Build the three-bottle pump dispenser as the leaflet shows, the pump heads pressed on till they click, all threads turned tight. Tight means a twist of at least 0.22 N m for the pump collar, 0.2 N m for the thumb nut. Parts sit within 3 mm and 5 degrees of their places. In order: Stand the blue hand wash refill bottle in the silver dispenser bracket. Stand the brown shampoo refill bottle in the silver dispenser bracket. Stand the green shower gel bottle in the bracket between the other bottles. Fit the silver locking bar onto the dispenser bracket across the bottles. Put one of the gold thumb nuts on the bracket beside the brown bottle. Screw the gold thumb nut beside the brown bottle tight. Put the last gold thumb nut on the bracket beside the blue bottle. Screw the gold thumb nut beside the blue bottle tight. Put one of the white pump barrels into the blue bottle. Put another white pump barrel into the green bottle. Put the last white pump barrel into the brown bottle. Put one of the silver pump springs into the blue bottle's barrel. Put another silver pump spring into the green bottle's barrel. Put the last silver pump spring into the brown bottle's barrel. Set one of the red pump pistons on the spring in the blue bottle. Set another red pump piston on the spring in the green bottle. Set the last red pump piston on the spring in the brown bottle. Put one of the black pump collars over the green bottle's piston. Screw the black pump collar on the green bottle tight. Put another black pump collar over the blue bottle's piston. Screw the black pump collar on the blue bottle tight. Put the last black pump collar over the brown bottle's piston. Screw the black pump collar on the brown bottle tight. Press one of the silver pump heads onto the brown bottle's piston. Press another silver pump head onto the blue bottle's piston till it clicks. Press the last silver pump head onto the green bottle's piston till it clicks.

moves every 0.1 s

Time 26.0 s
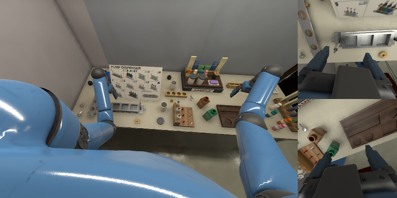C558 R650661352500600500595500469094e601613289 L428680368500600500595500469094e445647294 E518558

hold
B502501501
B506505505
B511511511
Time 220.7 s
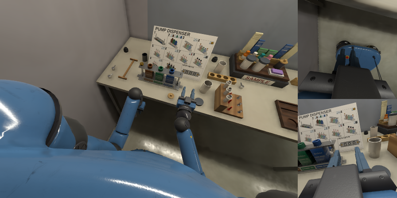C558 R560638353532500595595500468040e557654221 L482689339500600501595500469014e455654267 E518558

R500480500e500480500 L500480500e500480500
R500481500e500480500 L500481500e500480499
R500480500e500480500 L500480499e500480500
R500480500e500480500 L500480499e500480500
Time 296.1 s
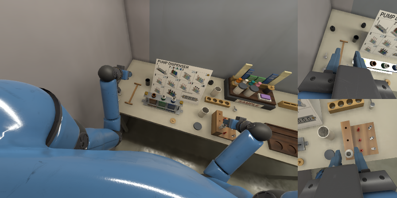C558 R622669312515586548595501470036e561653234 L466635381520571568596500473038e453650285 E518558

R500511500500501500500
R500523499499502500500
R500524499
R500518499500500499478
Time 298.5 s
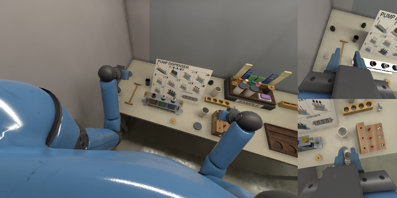C558 R599652317516587547595499468019e560653237 L466635381520571568596500473038e453650285 E518558

R450493512
R451494513
R451494515
R451494518
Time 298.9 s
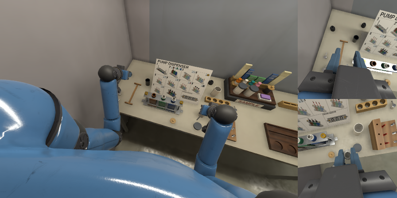C558 R577649323516587547595499468019e557653238 L466635381519571568596500473038e453650285 E518558

R452494520
R453493523
R454493525
R456494527
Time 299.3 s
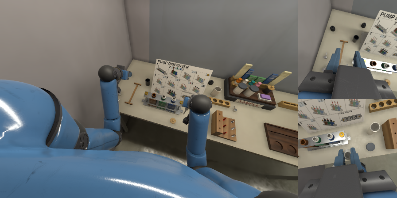C558 R556646333516587547595499468019e553651248 L466635381519571568596500473038e453650285 E518558

R457494528
R459493530
R460493533
R461493535
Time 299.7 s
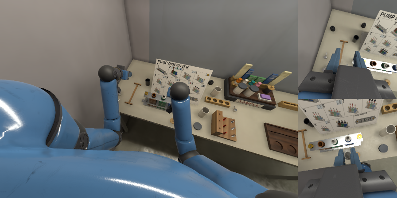C558 R538643347516587547595500468019e545646262 L466635381519571568596500473038e453650285 E518558

R462494535
R463495535501499501500
R464497535
R465500534
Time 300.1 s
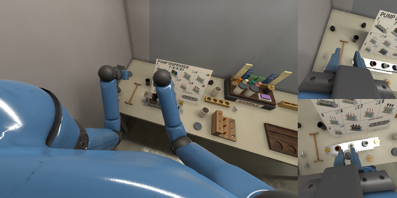C558 R521641362516587547595500469019e536638275 L466635381519571568596500473038e453650285 E518558

R468503531
R478508522
R488510513
R496507505
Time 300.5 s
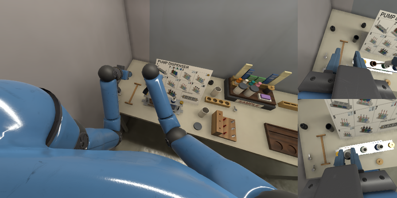C558 R511644372515587548595500469019e531633281 L466635381520571568596500473038e453650285 E518558

hold
R501500499
hold
R500501500
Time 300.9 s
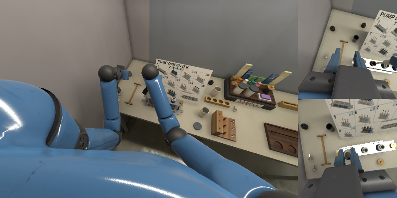C558 R510645373515586548595501469019e531633281 L466635381520571568596500473038e453650285 E518558

R500506499500499499500
R500512498
R500520499
R500529499
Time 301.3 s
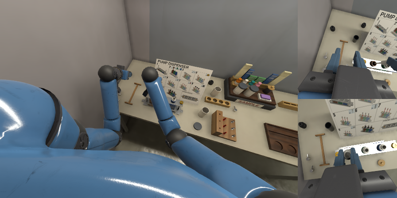C558 R510650372515586548595500470019e532634279 L466635381520571568596500473038e453650285 E518558

R500534499
R500535500
R500528500
R500520499
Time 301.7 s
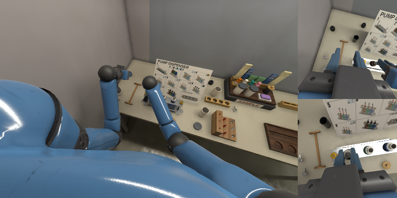C558 R510665372515586548595500470019e534638275 L466635381520571568596500473038e453650285 E518558

R500519499
R500522500
R500522500
R501518499
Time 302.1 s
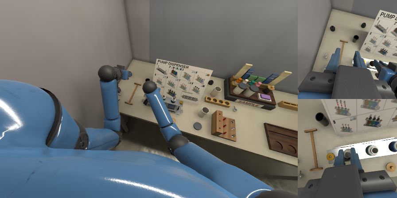C558 R510674372515586548595500470019e534639273 L466635381520571568596500473038e453650285 E518558

R501510499
R500503500
R500501500500500500500
hold
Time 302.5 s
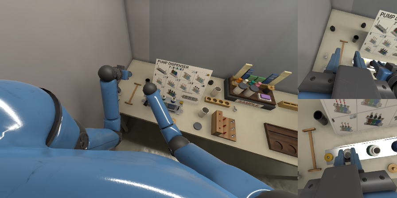C558 R510676372515586549595500470019e535639273 L466635382520571568596500473038e453650285 E518558

R500501500500500500514
hold
hold
hold
hold
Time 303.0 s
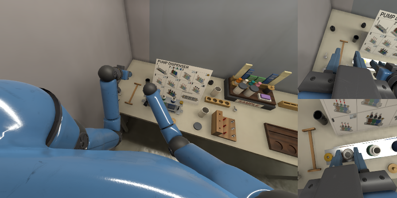C558 R510677372515586548595500470033e535640272 L466635381520571568596500473038e453650285 E518558

hold
R500497500
R502484499
R508471497
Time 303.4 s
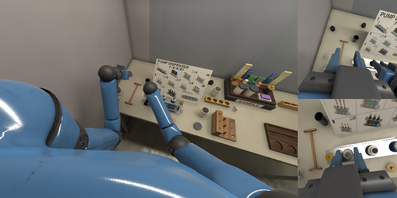C558 R511672372515586549595500470033e535639272 L466635381520571568596500473038e453650285 E518558

R523471491
R539480485499500500495
R549491481
R551499480
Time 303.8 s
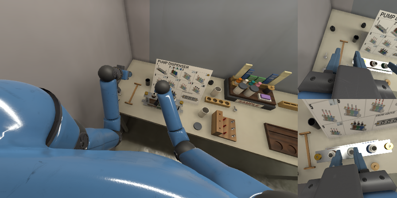C558 R528665365515586548596500470033e542643268 L466635381520571568596500473038e453650285 E518558

R551504480
R550507481
R550508481500501499500
R549508481
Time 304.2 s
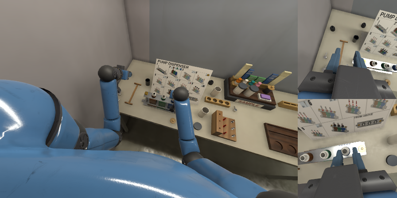C558 R551668356515586548595500470028e551649257 L466635381520571568596500473038e453650285 E518558

R549508481
R550509481
R550509481
R550508480
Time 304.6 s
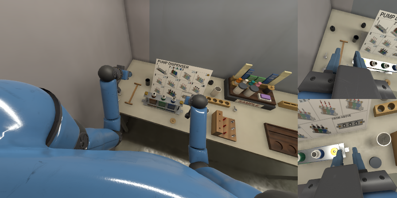C558 R573672348515586548595500470028e556651247 L466635381520571568596500473038e453650285 E518558

R549508480
R549508481
R549508481
R549508481
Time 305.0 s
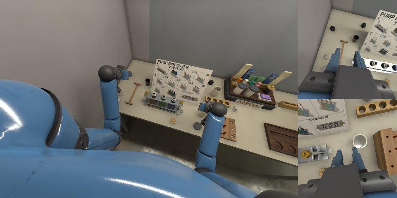C558 R595675339515586548595500470028e559652241 L466635381520571568596500473038e453650285 E518558

R550508481
R550508481
R549508481
R549508481
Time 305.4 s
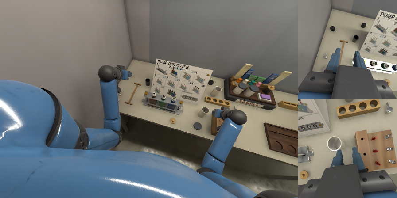C558 R617679331515586548595500470028e563652240 L466635381520571568596500473038e453650285 E518558

R550508481
R550509480
R549510481
R548511481
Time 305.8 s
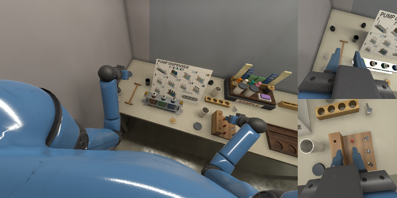C558 R639684322515586548595500470028e570651242 L466635381520571568596500473038e453650285 E518558

R546513482
R541516484
R528516489
R515514494
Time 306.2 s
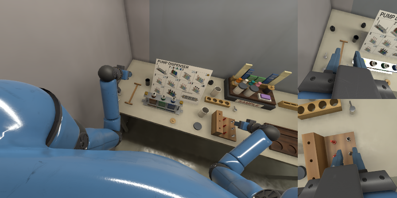C558 R654690317515586548595500470028e578649244 L465635381520571568596500473038e453650285 E518558

R506508497
hold
hold
hold
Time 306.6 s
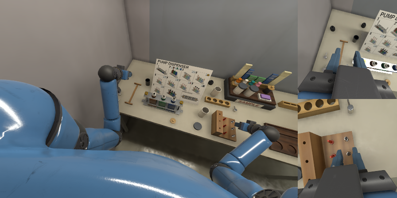C558 R655692316516586548595500470028e579649244 L466635381520571568596500473038e453650285 E518558

R499518499499501500500
R499534499
R499530499
R499517500500500500481
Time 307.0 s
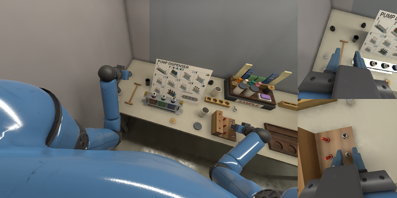C558 R654703316516587547595500469028e578649244 L466635381520571568596500473038e453650285 E518558

R499508500
R500503500
hold
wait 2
R500500500500500500497
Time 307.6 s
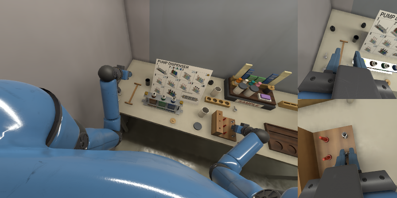C558 R654704316516587547595500469012e579649244 L466635381520571568596500473038e453650285 E518558

R500500500500500500497
R500500499500500500497
R500500499500500500505
R500500500
hold
R500492500
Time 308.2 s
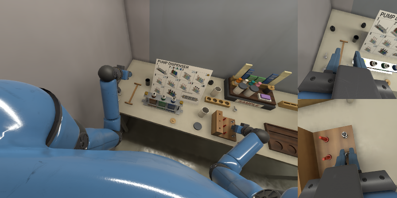C558 R654704316516587547595500469012e579649244 L466635381520571568596500473038e453650285 E518558

R500479500
R496467502
R489457504
R479455508
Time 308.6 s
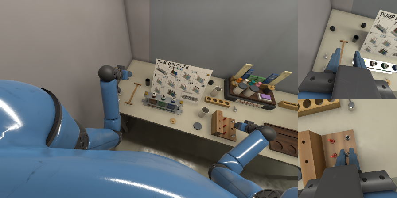C558 R652691316516587547595499469012e577649244 L466635381520571568596500473038e453650285 E518558

R470461513500500501500
R462469516
R457475518
R455481519
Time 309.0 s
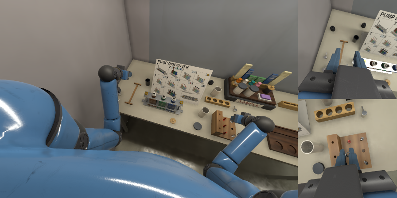C558 R637676323516587547595500468012e572650244 L466635381520571568596500473038e453650285 E518558

R453486520
R452488520
R452490520
R453490520
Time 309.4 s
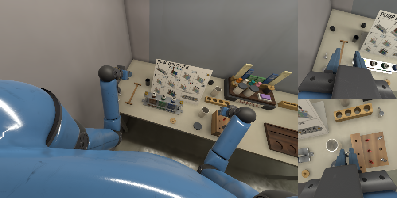C558 R616671332516587547595500468012e565651244 L466635381519571568596500473038e453650285 E518558

R453490520
R453490520
R452490520
R452490520
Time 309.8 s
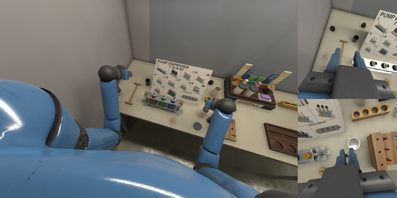C558 R594666341516587547595500468012e561651246 L466635381519571568596500473038e453650285 E518558

R453490520
R453490520
R452490520
R452490520
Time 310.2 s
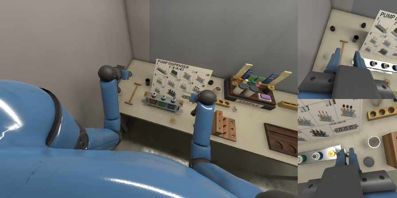C558 R573662350516587547595500469012e557650253 L466635381519571568596500473038e453650285 E518558

R452492519
R453494519
R456498519500499501500
R464503515
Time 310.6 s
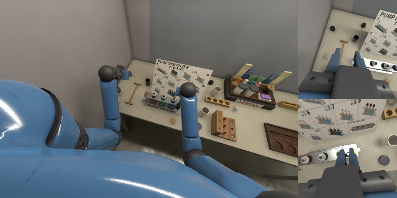C558 R553660358515587547595500469012e552647261 L466635381520571568596500473038e453650285 E518558

R477508509
R488508505
hold
hold
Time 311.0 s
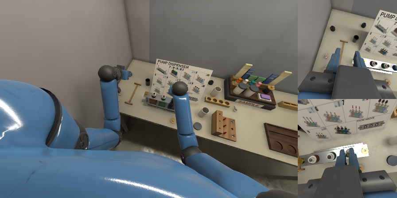C558 R546662361515587547595500469012e549646263 L466635381520571568596500473038e453650285 E518558

hold
hold
R500505499501499500500
R500509498
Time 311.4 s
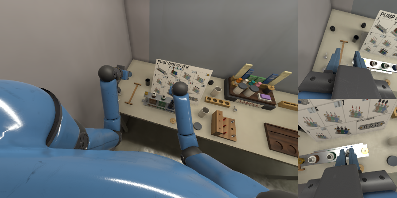C558 R546663361514587547595501470012e550647262 L466635381520571568596500473038e453650285 E518558

R500510498
R500510499
R500511500
R500512500
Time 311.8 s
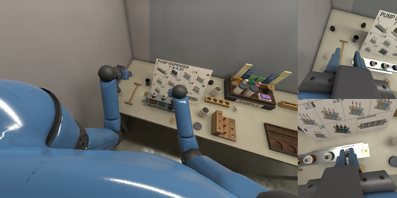C558 R546668361514587548595501470012e550648260 L466635381520571568596500473038e453650285 E518558

R500514500
R500515499
R500510500
hold
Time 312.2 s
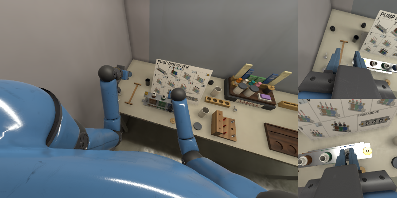C558 R546674361514587548595501470012e550648258 L466635381520571568596500473038e453650285 E518558

hold
hold
R500500500500500500513
hold
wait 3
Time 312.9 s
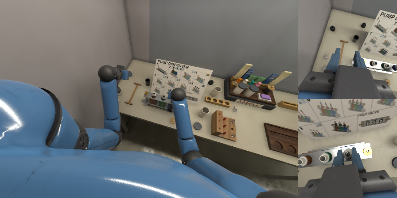C558 R546674361514587548595501470025e550648258 L466635381520571568596500473038e453650285 E518558

hold
R504496495
R511489488499501500500
R521489479499502501503
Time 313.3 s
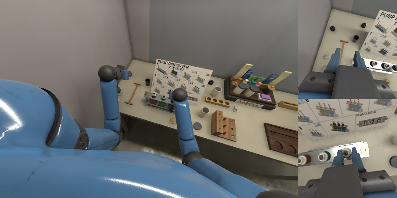C558 R548672358514587547595501470025e551649256 L466635381520571568596500473038e453650285 E518558

R531496469498503502500
R537502463497503501500
R538505462497503501500
R538507462497503501500
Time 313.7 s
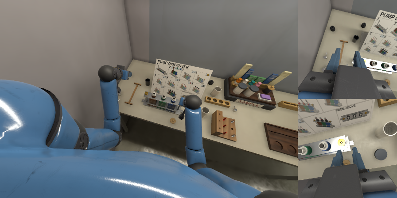C558 R563672343514589544594502466028e555652245 L466635381520571568596500473038e453650285 E518558

R537508463497503501500
R538508465497503501500
R540508467497504501500
R543508469496504501500
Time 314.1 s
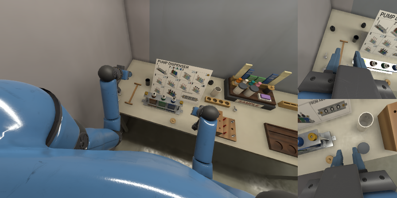C558 R580675328514591539592503461028e556653233 L466635381520571568596500473038e453650285 E518558

R544508471496503501500
R545509474497503501500
R547509477497504501500
R549508479497504501500
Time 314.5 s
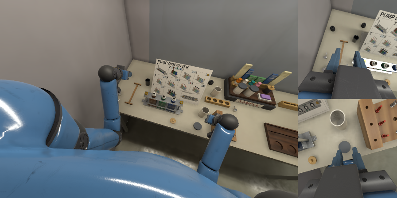C558 R600679316514593534590503456028e556653231 L466635381520571568596500473038e453650285 E518558

R549507482497504500500
R550508485497504500500
R551508487496503500500
R551509488496503501500
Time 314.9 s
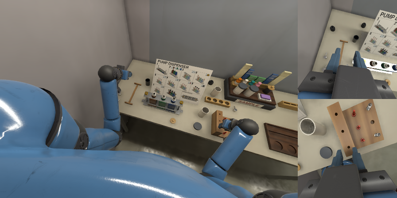C558 R623683308514595529588502452028e562653236 L466635381520571568596500473038e453650285 E518558

R551510489497504501500
R549512489497504500500
R546514490497503500500
R536515492498503500500
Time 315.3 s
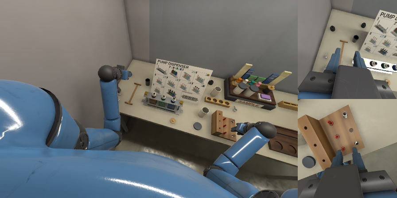C558 R644688303513596524585501447028e574650243 L466635381520571568596500473038e453650285 E518558

R522515495498502499500
R511511498
R503505499
hold
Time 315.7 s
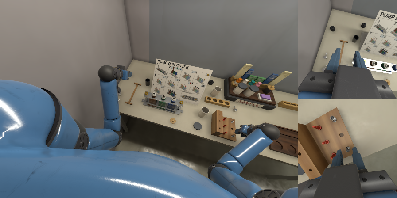C558 R650693302514596522584500446028e577649244 L466635381520571568596500473038e453650285 E518558

hold
hold
R500516501500501501500
R500531501
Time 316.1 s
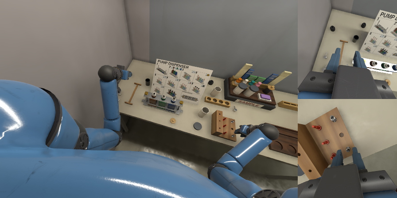C558 R650696302514597522584500445028e577649244 L466635381520571568596500473038e453650285 E518558

R500528500
R500517500500500500481
R499508499
R499503499
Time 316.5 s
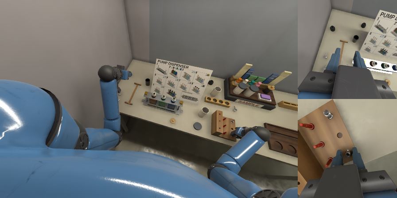C558 R650705302514597522584501445028e576649244 L466635381520571568596500473038e453650285 E518558

hold
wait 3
R500499500500500500497
R500499500500500500497
R500500500500500500497
